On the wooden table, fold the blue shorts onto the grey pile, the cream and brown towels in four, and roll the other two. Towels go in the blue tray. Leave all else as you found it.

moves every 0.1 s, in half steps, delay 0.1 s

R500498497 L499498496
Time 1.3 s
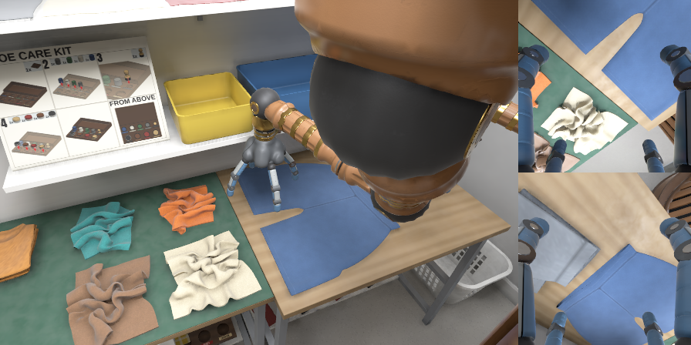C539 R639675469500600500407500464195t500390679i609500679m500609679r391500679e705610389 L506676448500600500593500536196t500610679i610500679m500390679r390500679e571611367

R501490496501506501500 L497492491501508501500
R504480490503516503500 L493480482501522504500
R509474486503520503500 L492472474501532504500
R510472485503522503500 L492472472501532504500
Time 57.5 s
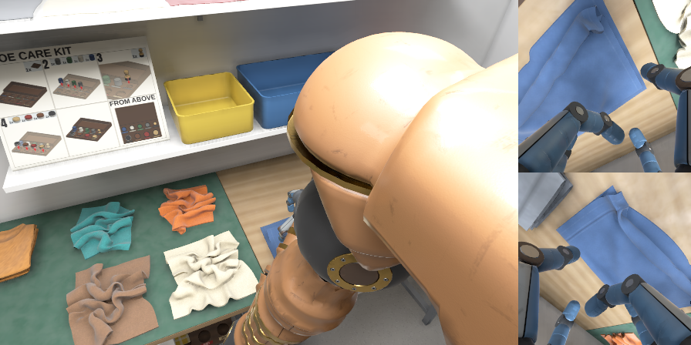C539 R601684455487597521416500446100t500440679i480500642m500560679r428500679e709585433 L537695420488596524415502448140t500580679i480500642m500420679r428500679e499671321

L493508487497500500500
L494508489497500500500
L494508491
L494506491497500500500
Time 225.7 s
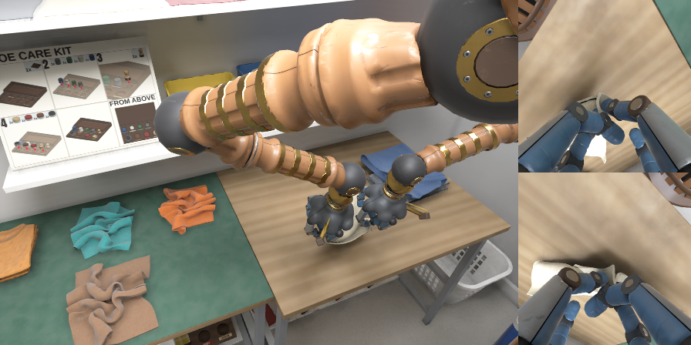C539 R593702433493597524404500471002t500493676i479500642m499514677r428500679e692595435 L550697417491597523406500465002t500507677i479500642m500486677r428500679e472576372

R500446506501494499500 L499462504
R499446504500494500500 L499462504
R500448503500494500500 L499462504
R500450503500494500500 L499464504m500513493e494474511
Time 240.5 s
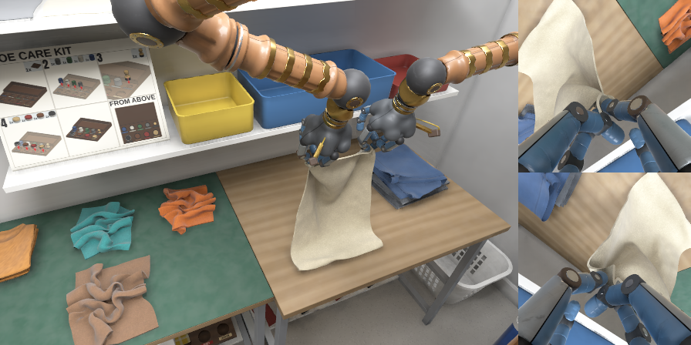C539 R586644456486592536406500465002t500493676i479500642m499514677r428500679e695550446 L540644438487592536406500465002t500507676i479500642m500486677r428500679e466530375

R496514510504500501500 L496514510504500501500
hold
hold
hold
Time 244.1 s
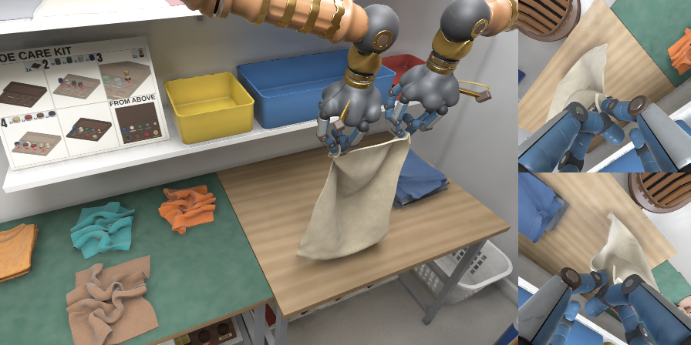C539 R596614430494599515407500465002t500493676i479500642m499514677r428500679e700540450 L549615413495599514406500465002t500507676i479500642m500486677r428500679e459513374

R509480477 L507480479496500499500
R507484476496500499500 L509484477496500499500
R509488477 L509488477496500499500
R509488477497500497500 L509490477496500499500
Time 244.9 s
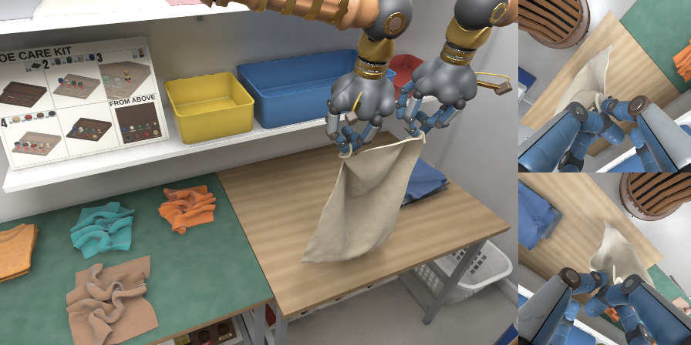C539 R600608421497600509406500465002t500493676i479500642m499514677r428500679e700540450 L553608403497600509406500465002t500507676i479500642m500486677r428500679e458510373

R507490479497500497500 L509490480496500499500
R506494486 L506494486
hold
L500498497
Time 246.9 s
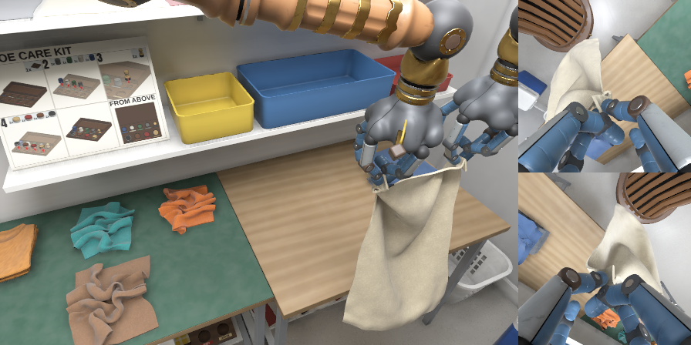C539 R610607394498600506406500465002t500493676i479500642m499514677r428500679e710540424 L563607376498600506407500465002t500507676i479500642m500486677r428500679e468510347

hold
hold
hold
hold
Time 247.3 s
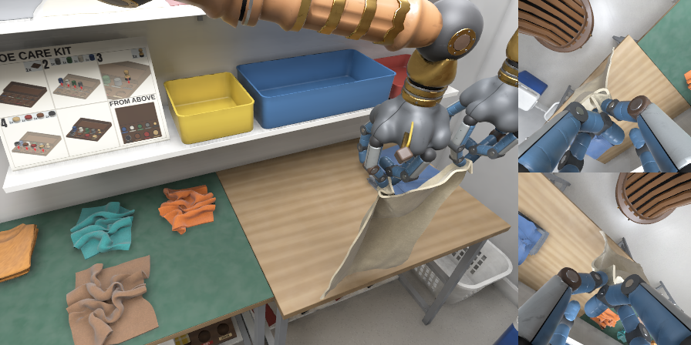C539 R612606390497600507406500465002t500493676i479500642m499514677r428500679e710540423 L565606372498600507406500465002t500507676i479500642m500486677r428500679e468510347

R499502504 L499502504 B500500500
R501502499 L501502499
R502510493e500512500 L503510492e500512500
R503524492e500528500 L503524492e499526499
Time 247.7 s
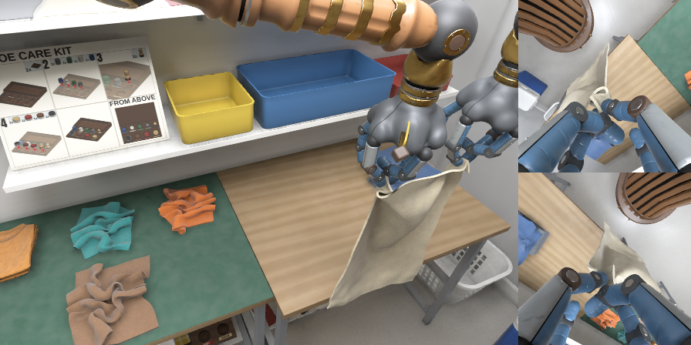C539 R611607392498600507406500465002t500493676i479500642m499514677r428500679e710540423 L564607374498600506407500464002t500507676i479500642m500486677r428500679e468510347

R502538493e500538500 L503538494e499540499
R500546497e501540499 L500546497e500544500
R500544500e500538500 L499544499e500538500
R500538500e500538500 L500540500e500536500
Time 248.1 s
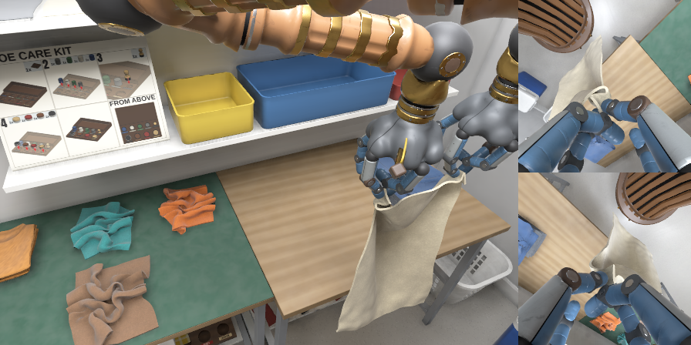C539 R612615390498600507406500465002t500493676i479500642m499514677r428500679e710548423 L564615373498600506406500465002t500507676i479500642m500486677r428500679e468518347

R500534500e500536500 L500534500e500536500
R500534497e500534503 L500532497e499536499
R501536496e500536503 L501534496e500536500
R501532496e500538503 L501534496e499534501
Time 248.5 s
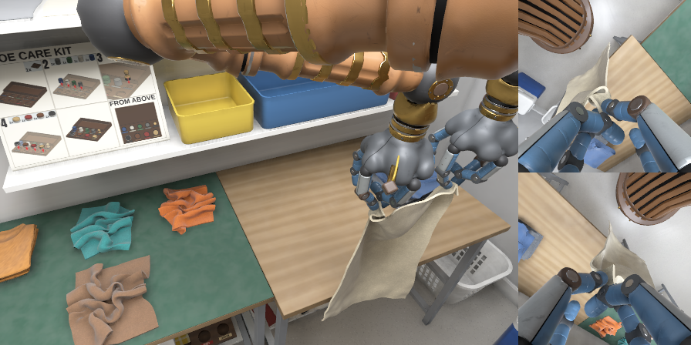C539 R611624391498600507406500465002t500493676i479500642m499514677r428500679e710556423 L564624373498600506406500465002t500507676i479500642m500486677r428500679e468527347

R501522499e500532503 L501522496e499526501
R501508499
L501500499
hold
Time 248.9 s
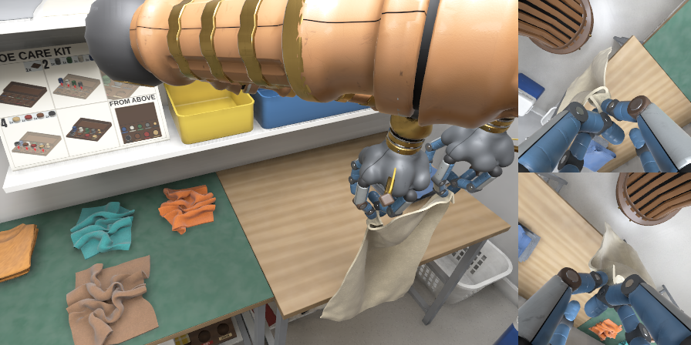C539 R611629391497600507406500465002t500493676i479500642m499514677r428500679e710563423 L564629373498600506406500465002t500507676i479500642m500486677r428500679e468532347

hold
hold
R494502514503500500500 L494502514503500500500
R488504531504500501500 L487504532504500501500
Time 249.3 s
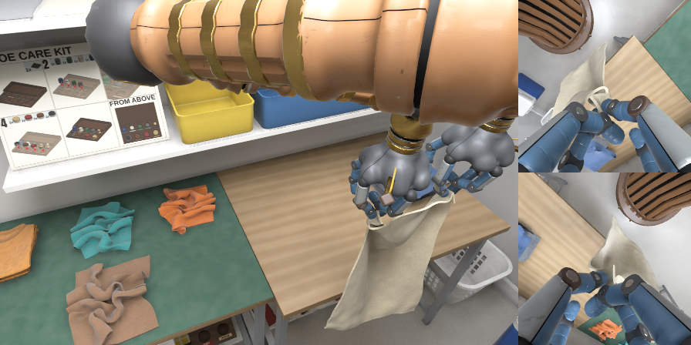C539 R612629391498600507406500465002t500493676i479500642m499514677r428500679e710563423 L564629373498600506406500465002t500507676i479500642m500486677r428500679e468532347

R485504537504500501500 L484504538506500503500
R485502537506500503500 L487502538506500503500
R485502537506500503500 L488502537504500501500
R487504535506500503500 L488502534504500501500
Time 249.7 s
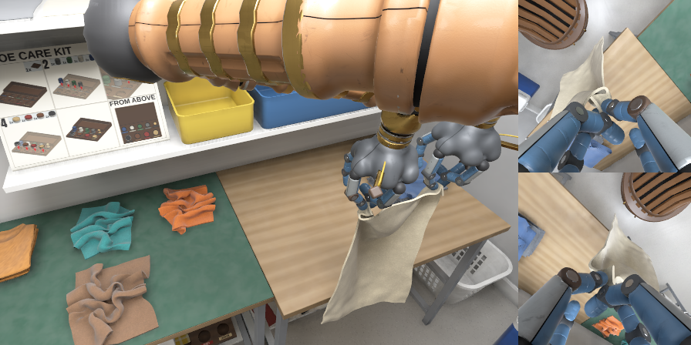C539 R608630399497599510406500465002t500493676i479500642m499514677r428500679e709561424 L561630381496599510406500465002t500507676i479500642m500486677r428500679e468531347

R487504535506500503500 L487504535507500502500
R487502535506500503500 L487504535507500502500
R487502535506500503500 L485504537506500503500e500490506
R487504535506500503500 L485502537506500503500e506492509
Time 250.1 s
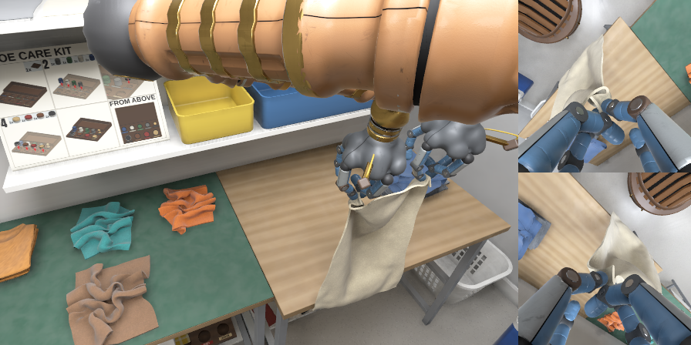C539 R605631408495599514407500465002t500493676i479500642m499514677r428500679e709560425 L558631390495599513406500465002t500506676i479500642m500486677r428500679e468531347

R485504537506500503500 L487502535506500503500e501496504
R487502538506500503500 L487504535507500502500e500494503
R487502535506500503500 L485504537507500502500e501494504
R487504532507500502500 L487504535506500503500e503500506
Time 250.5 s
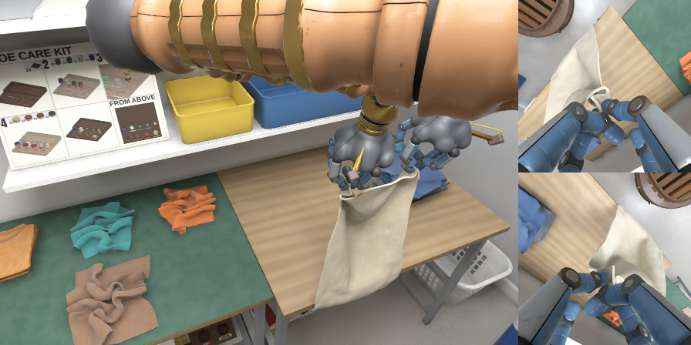C539 R602632417493598517406500465002t500493676i479500642m499514677r428500679e708559426 L554632399494598517406500465002t500506676i479500642m500486677r428500679e468529349

R488512534507500502500 L487510532506500503500
R490520532506500503500 L490518530507500502500
R490524530507500504500 L490522530508500503500
R488522528508500503500 L488522528508500503500
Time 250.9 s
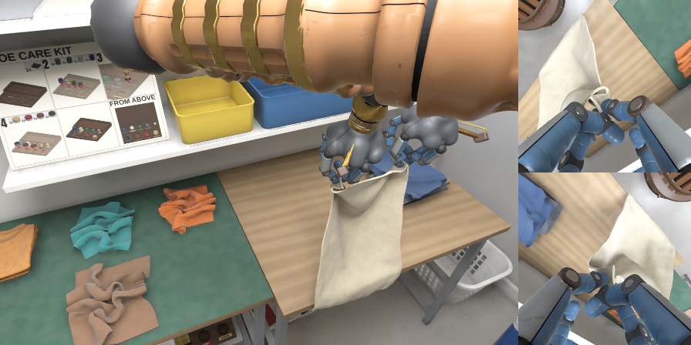C539 R599635425492597521407500464002t500493676i479500642m499514677r428500679e707559426 L551635407492597521406500465002t500506676i479500642m500486677r428500679e469530349

R490520530508500503500 L490522530508500503500
R490522530508500503500 L488522531508500503500
R488522528508500503500e490504501 L490522530507500502500
R488522528507500504500e490502501 L488522528507500502500
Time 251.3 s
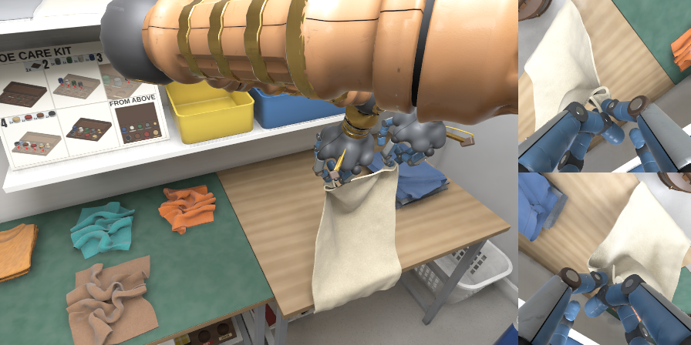C539 R596640433490596527407500465002t500493676i479500642m499514677r428500679e706560426 L549640415490596527406500465002t500506676i479500642m500486677r428500679e470534350

R490522530507500504500 L488522528508500503500
R490522530508500503500 L490522530508500503500
R488522528508500503500 L490522530508500503500e510510510
R490522530508500503500 L487522530508500503500e511514509
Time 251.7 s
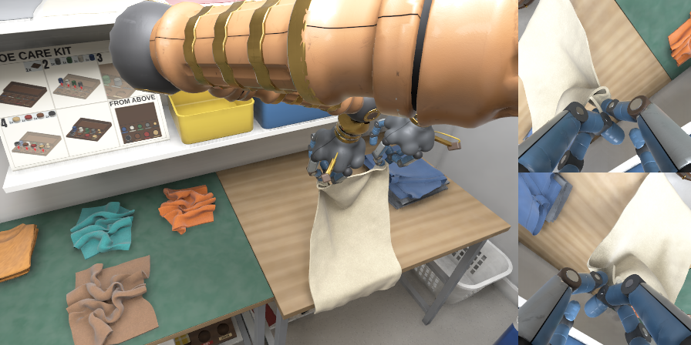C539 R593645440488594532407500464002t500493676i479500642m499514677r428500679e704561426 L546645422488594531406500465002t500506676i479500642m500486677r428500679e472538351

R490522530508500503500 L488520531508500503500e508516506
R490520530507500504500 L490522530508500503500
R488522531507500504500 L490522530507500502500
R490520527507500502500 L490520527507500502500
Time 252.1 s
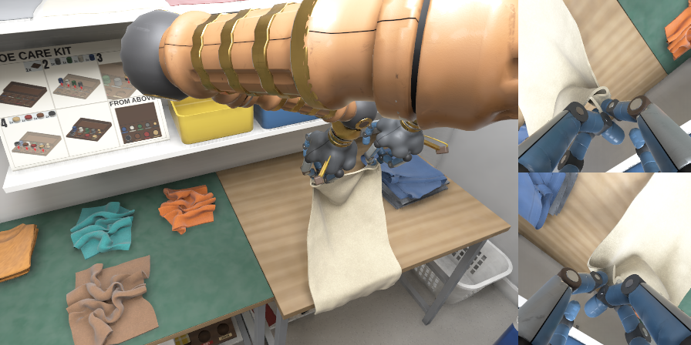C539 R590651447486592537407500464002t500493676i479500642m499514677r428500679e702564426 L543651430486592537406500465002t500506676i479500642m500486677r428500679e474541353

R494510514504500501500 L494510514
L499502501
hold
R501498496 L501498496501500501500
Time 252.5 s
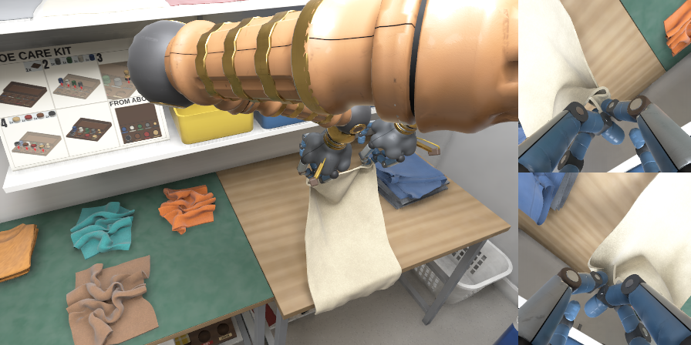C539 R588654452485591539406500465002t500493676i479500642m499514677r428500679e700565425 L541654434486591539406500465002t500506676i479500642m500486677r428500679e475543353

hold
hold
hold
hold
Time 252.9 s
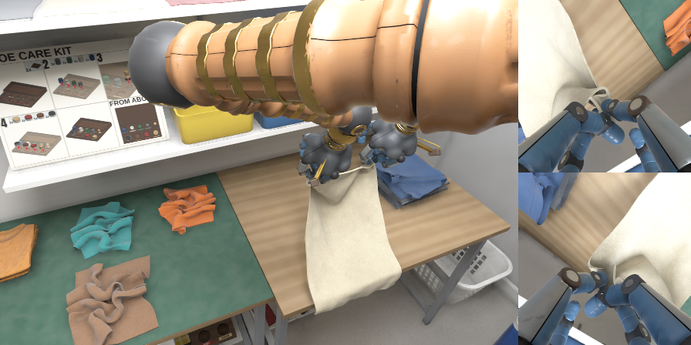C539 R589654452485591539406500465002t500493676i479500642m499514677r428500679e701565425 L541654434485591540406500465002t500506676i479500642m500486677r428500679e475543353

R500498497
R499498496
hold
hold
hold
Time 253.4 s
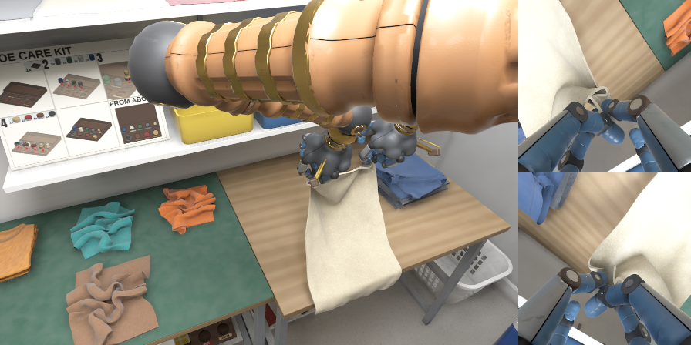C539 R588654451485591539406500465002t500493676i479500642m499514677r428500679e700565425 L541654434485591540406500465002t500506676i479500642m500486677r428500679e475543353

R497514511504500501500 L496514510503500500500
R491532523506500503500 L491532523504500501500
R490538527506500503500 L490538527506500503500
R491536525507500502500 L490536527508500503500
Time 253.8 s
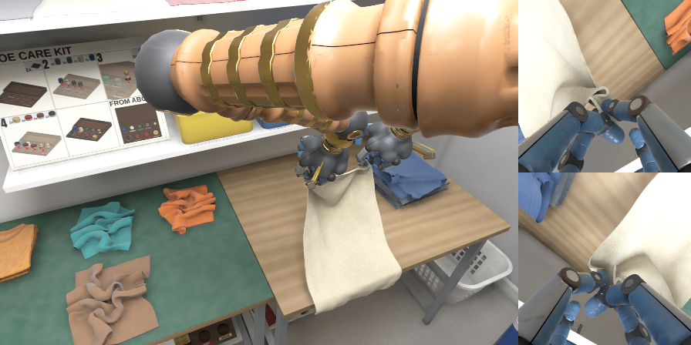C539 R587658455484590542406500465002t500493676i479500642m499514677r428500679e699567424 L540658438484590541406500465002t500506676i479500642m500486677r428500679e476546353

R490536524507500502500 L491536525507500502500e518526507
R490536524506500503500 L491536523507500502500e518522510
R493536524507500504500e480514497 L491536523507500502500e520526509
R493536524508500503500 L491534525507500504500
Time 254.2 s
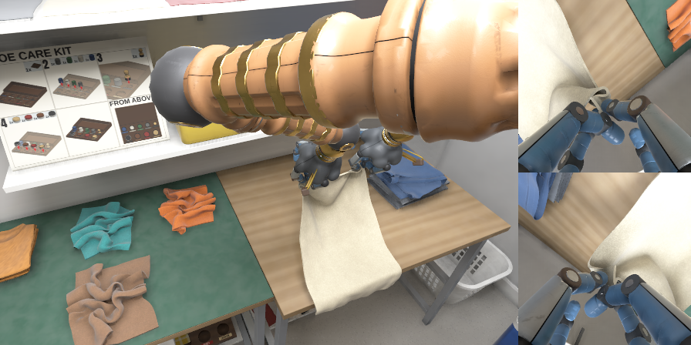C539 R584667462483587545406500465002t500493676i479500642m499514677r428500679e695571423 L538667444483587546406500465002t500506676i479500642m500486677r428500679e480551355

R491534525507500502500 L491534525508500503500
R491534525506500503500 L491536525507500502500
R491532525506500503500 L490534524506500503500
R491530523506500503500 L491530523506500503500
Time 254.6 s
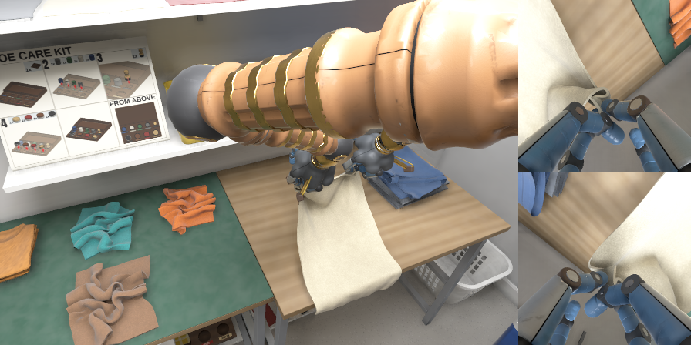C539 R582675468482585549406500465002t500493676i479500642m499514677r428500679e691575422 L535676451481585549406500465002t500506676i479500642m500486677r428500679e484558355

R493528521506500503500 L493528521506500500500
R493528521506500503500 L493528521506500500500
R491530520506500503500 L491528520504500501500
R493528521 L491530520504500501500
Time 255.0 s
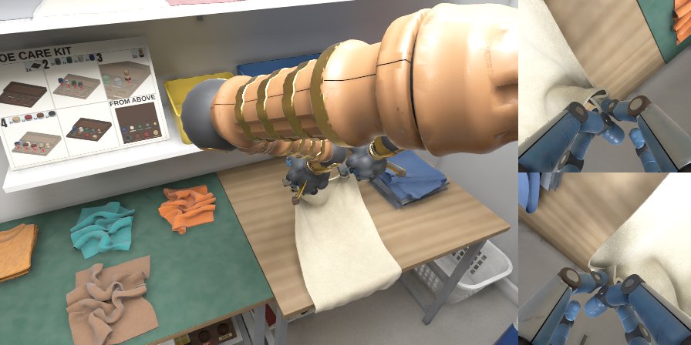C539 R580683474480583552406500465002t500493676i479500642m499514677r428500679e687578420 L533683456480583552406500465002t500506676i479500642m500486677r428500679e488563356

R493528521504500501500 L491528523506500503500e528520512
R491530523506500503500 L493528521506500503500e530522510
R493530521506500503500 L493528521507502502500e528522509
R494526520506500500500 L493526518e528522509
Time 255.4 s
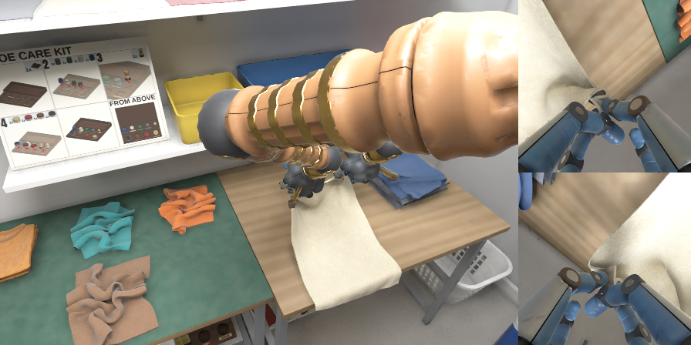C539 R578690479479581555406500465002t500493676i479500642m499514677r428500679e682582418 L531690462479581555406500465001t500506676i479500642m500486677r428500679e493568358

R496514510 L496516510
R500502500501500501500
hold
hold
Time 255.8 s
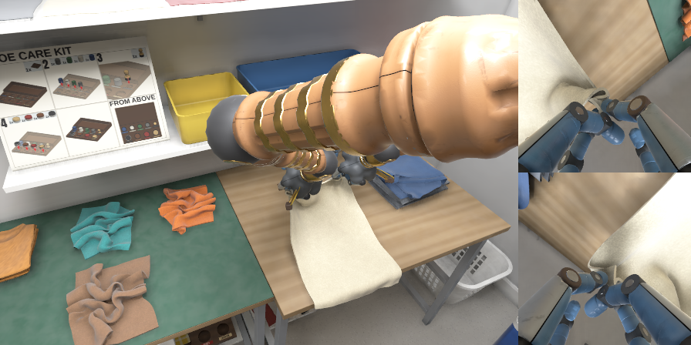C539 R577693482479580556406500465002t500493676i479500642m499514677r428500679e679583417 L530693464479580556406500465001t500506676i479500642m500486677r428500679e496571358

hold
hold
R500498500
hold
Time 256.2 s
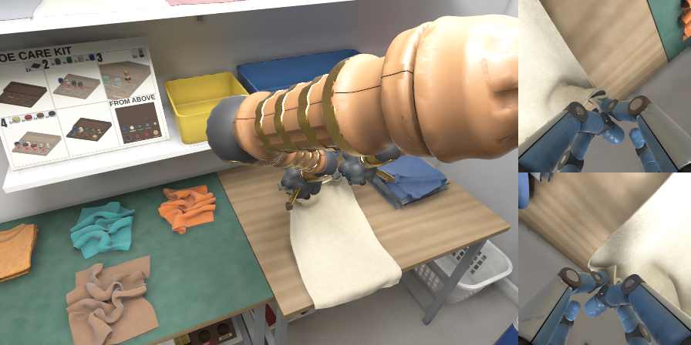C539 R577693482479580556406500465002t500493676i479500642m499514677r428500679e679583417 L530693464479580556406500465001t500506676i479500642m500486677r428500679e496571358

R500496497e494500506 Le503504506
Re496502507 L501496499
Re497506506 Le500506506
Re498508507 Le499508504
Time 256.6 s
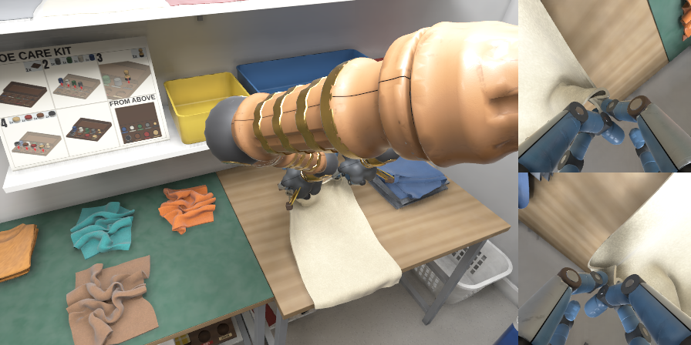C539 R577692482479580556406500465002t500493676i479500642m499514677r428500679e679584418 L530693464479580556406500465001t500506676i479500642m500486677r428500679e496571358

Re498510507 L500498497e497510506
Re501512507 Le496508504
Re503512509 Le494510506
Re501514510 Le494512506
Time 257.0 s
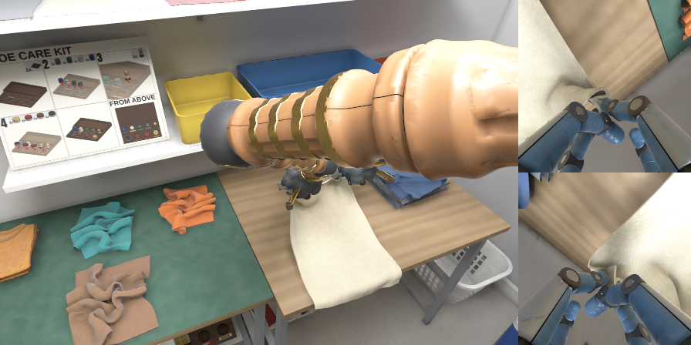C539 R577693482479580556406500465002t500493676i479500642m499514677r428500679e681586419 L530693464479580556406500465001t500506676i479500642m500486677r428500679e494573358

Re503516509 Le493512504
Re504516510 Le491514506
R501496499e504518513 Le491514506
Re506518511 Le490514507
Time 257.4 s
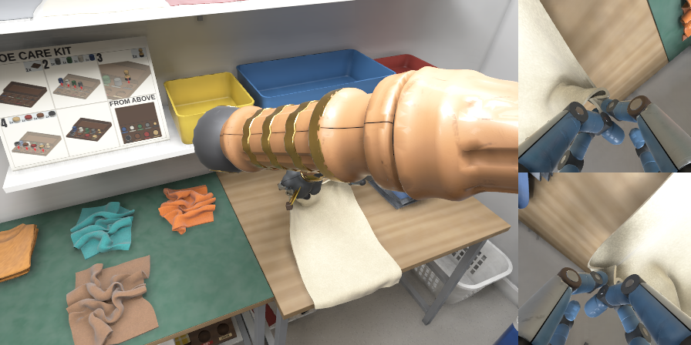C539 R577692481479580556406500465002t500493676i479500642m499514677r428500679e683589421 L530693464479580556406500465001t500506676i479500642m500486677r428500679e491575358

Re506520511 Le491514506
Re503522511 L500496497e491516506
Re503520511 Le491516506
Re503520511 Le493516507
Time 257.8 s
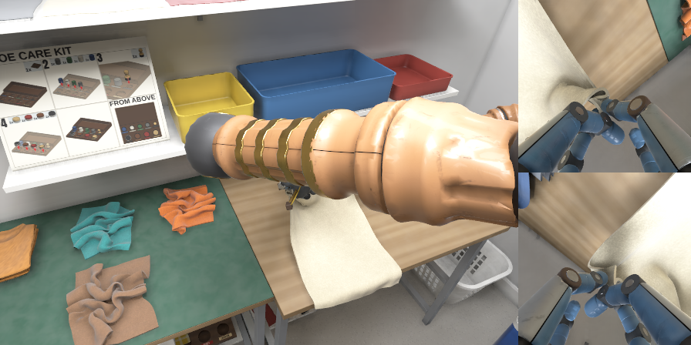C539 R577692482479580556406500465002t500493676i479500642m499514677r428500679e686594423 L530692464479580556406500465001t500506676i479500642m500486677r428500679e487578359

Re503522511 Le493516507
Re503522511 Le491518506
Re503522511 Le493518504
Re501522510 Le494518506
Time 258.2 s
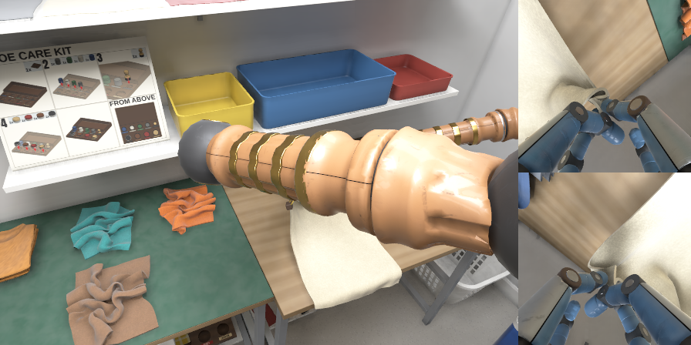C539 R577692482479580556406500465002t500493676i479500642m499514677r428500679e688599425 L530692464479580556406500465001t500506676i479500642m500486677r428500679e484581359

Re501520510 Le494516506
Re500520511 Le494516506
Re501520510 Le494516506
Re501520510 Le494516506
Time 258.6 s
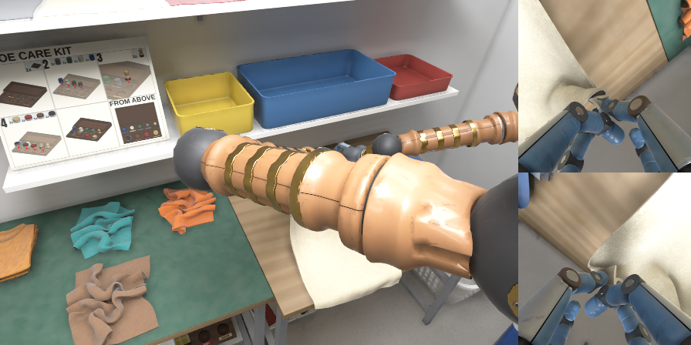C539 R577692481479580556406500465002t500493676i479500642m499514677r428500679e690603427 L530692464479580556406500465001t500506676i479500642m500486677r428500679e481585359

Re501520510 Le496516504
Re500522508 Le496516504
Re500520508 Le496516504
Re498520510 L501500499e497516506
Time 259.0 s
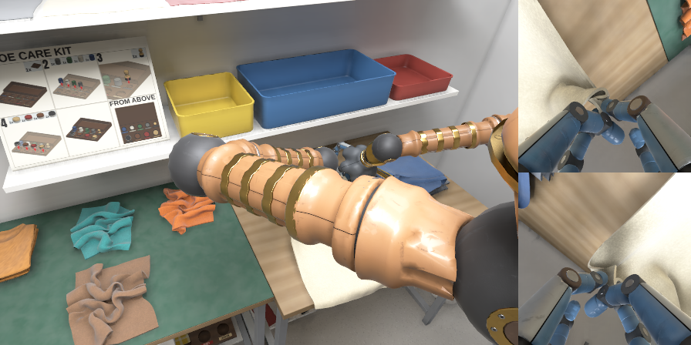C539 R577692482479580556406500465002t500493676i479500642m499514677r428500679e692608429 L530692464479580556406500465001t500506676i479500642m500486677r428500679e479588359

Re498520510 Le497516506
Re498520510 Le496518504
R500500497e500522508 Le497516503
Re498522507 Le497516503
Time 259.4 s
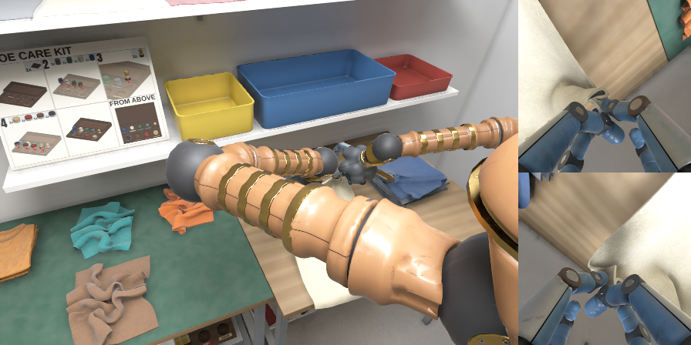C539 R577692482479580556406500465002t500493676i479500642m499514677r428500679e693612431 L530692464479580556406500465001t500506676i479500642m500486677r428500679e477591358

Re497518508 Le499514504
Re497514508 Le499512504
Re497514506 L500500497e500512503
Re497512503 Le500512503
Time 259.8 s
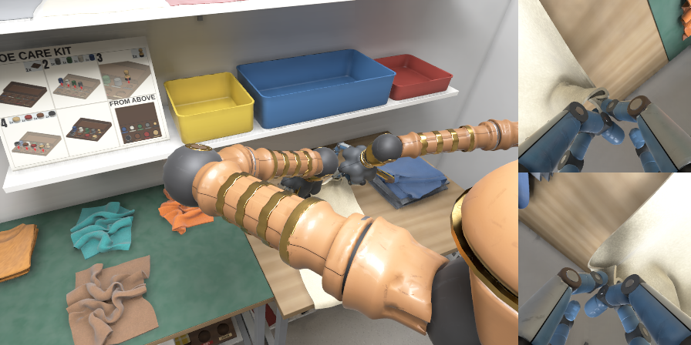C539 R577692481479580556406500465002t500493676i479500642m499514677r428500679e694616433 L530692464480580556406500465001t500506676i479500642m500486677r428500679e476593358

Re497510503 Le503510503
R500500500e496510504 Le501510504
Re494508503
R500500497
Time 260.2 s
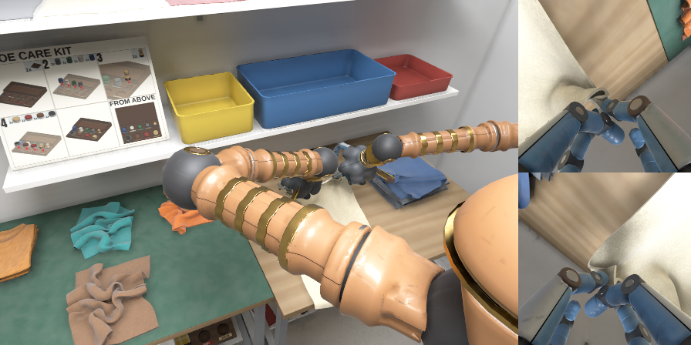C539 R577693482479580556406500465002t500493676i479500642m499514677r428500679e695618433 L530693464479580556406500465001t500506676i479500642m500486677r428500679e475595358

Re496504501 Le504506504
hold
hold
hold
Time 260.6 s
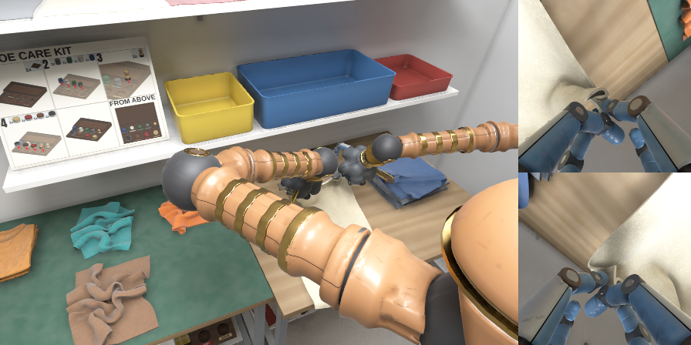C539 R577692482479580556406500465002t500493676i479500642m499514677r428500679e695619434 L530692464479580556406500465001t500506676i479500642m500486677r428500679e475595358

hold
hold
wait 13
R497504511 L496506510501498501500
R494512523503500500500 L490512521
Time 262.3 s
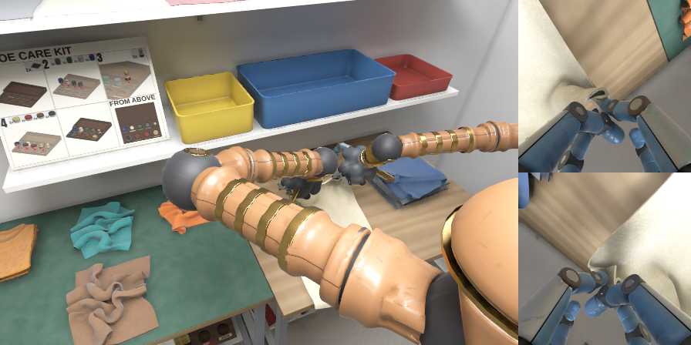C539 R577693482479580556406500465002t500493676i479500642m499514677r428500679e695619434 L530693464479580556406500465001t500506676i479500642m500486677r428500679e475595358

R493514527 L488514525503500500500
R493514527 L490514524
R493512527501500501500 L490514524501500501500
R494512523 L491512523
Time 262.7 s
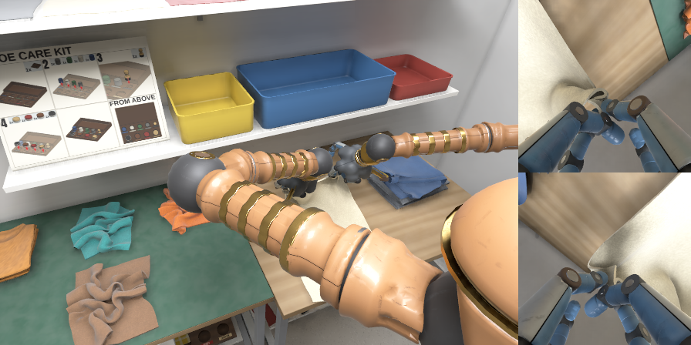C539 R575696489479579557406500465002t500493676i479500642m499514677r428500679e692620434 L527696471479579557406500465001t500506676i479500642m500486677r428500679e477598360

R498506513 L494506511503500500500
L499500501
R500496497
hold
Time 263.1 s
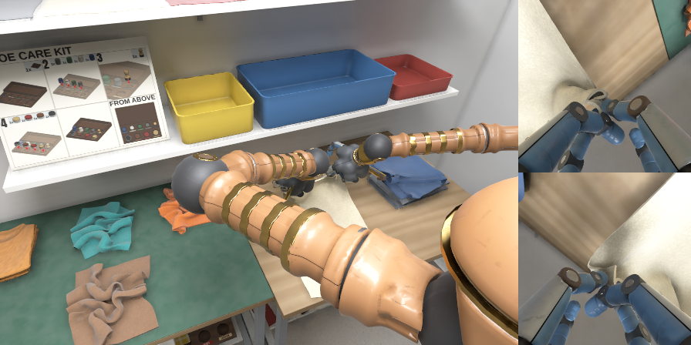C539 R574698491478579557406500465002t500493676i479500642m499514677r428500679e691621434 L526698473478579558406500465001t500506676i479500642m500486677r428500679e478600360

hold
hold
R501502499 L501500499
R501512499e494512503 L500512497e506510509
R500528497e494528503 L500528497e506528509
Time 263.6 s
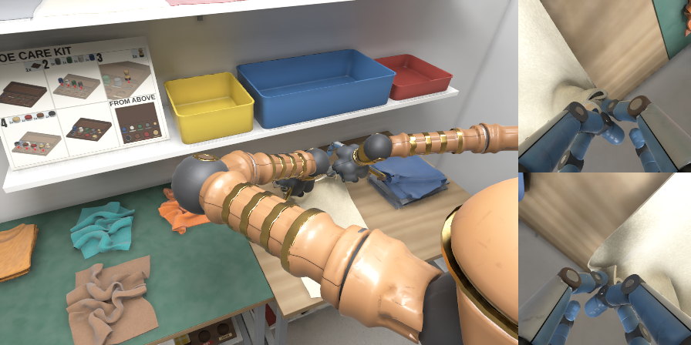C539 R574698491478579557406500465002t500493676i479500642m499514677r428500679e690621434 L526698473478579558406500465001t500506676i479500642m500486677r428500679e478600360

R500542497e494544500 L501542499e506546506
R500548500e493548498 L500548500e507552504
R501546499e493546498 L500546497e507548504
R500538497e494542500 L500538497e506542506
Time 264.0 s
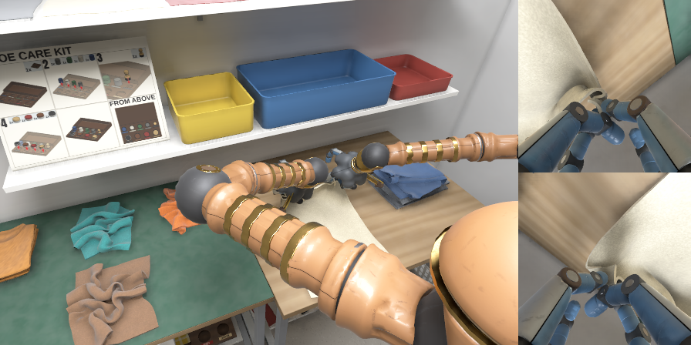C539 R574707492479579557406500465002t500493676i479500642m499514677r428500679e690629434 L526707473478579558406500465001t500506676i479500642m500486677r428500679e478608361

R500532497e496540501 L501532496e504542504
R500524497e497534503 L503524497e503536503
hold
hold
